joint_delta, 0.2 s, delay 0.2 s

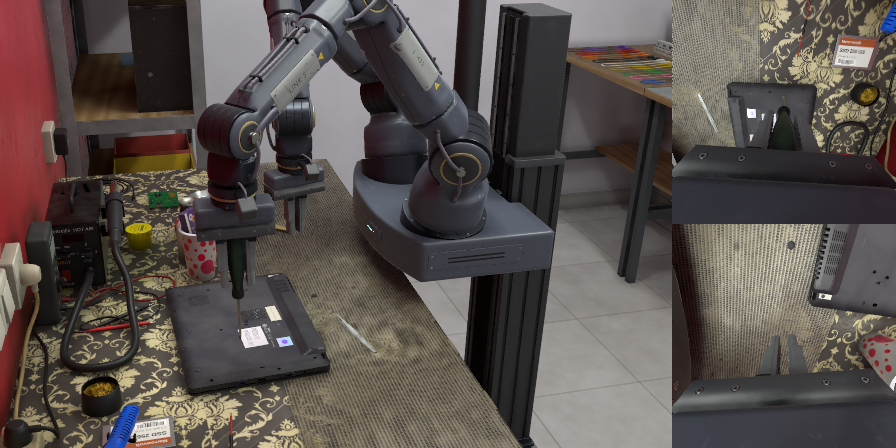R joints -21 49 24 115 -50 46 -23, 325 26 95, 0 -1 -100, 96 28 -1, 9. L joints -17 39 -58 84 17 62 52, 482 404 194, 0 0 -100, 100 0 0, 26. Torso joints 498. Base. Camera 588 1452 747, -22 -89 -41, -97 23 1

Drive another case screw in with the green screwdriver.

R424530423451561466796501 L574443475535486484390474 B500500500
